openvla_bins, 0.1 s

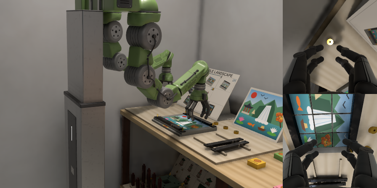R 296 120 1720, -3 97 23, 89 -8 45, 66, tips 18 -41 146, 18 41 147, -18 41 146, -18 -41 146. L 158 2 2174, -3 97 22, 91 12 -41, 33, tips 18 25 147, 18 -24 147, -18 -25 147, -18 25 147. Base. Camera 581, 3 -97 -22

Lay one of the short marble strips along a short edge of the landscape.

131 130 117 128 112 123 106 128 132 128 128 123 128 128 123 128 128 132 128 128 128 128 128 128 128 66 128 128 128 128 128 128 128 128 128 128 128 128 128 128 128
